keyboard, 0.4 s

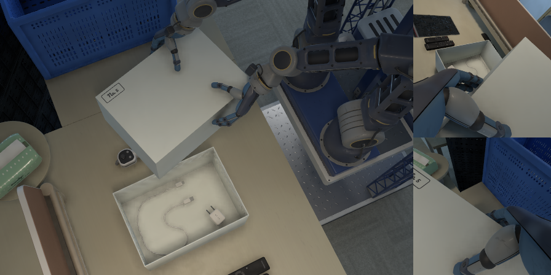R -94 1174 626, -3 76 -64, -70 44 56, 81, tips 13 -8 103, 17 87 105, 3 89 106, -10 89 102. L 40 1182 510, -91 37 18, -5 -53 85, 81, tips 14 8 103, 18 -86 105, 4 -89 105, -11 -90 102. Camera 1550, 1 94 33, 100 -1 0

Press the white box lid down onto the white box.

R> d21 f8 s71 e8 x12 L> d4 f8 s87 e8 x13
